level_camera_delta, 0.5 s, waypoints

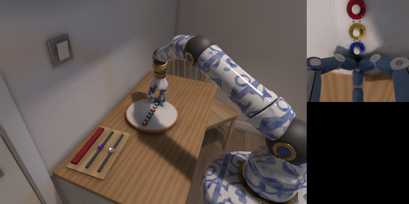R 42 596 847, 0 100 0, -62 0 78, 6, tips 0 -12 133, 9 5 132, -9 5 132. Base. Camera 626, 2 58 82, 100 -3 0

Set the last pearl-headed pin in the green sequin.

R500501500500500500506t500496500i502501500m498501500 B500500500
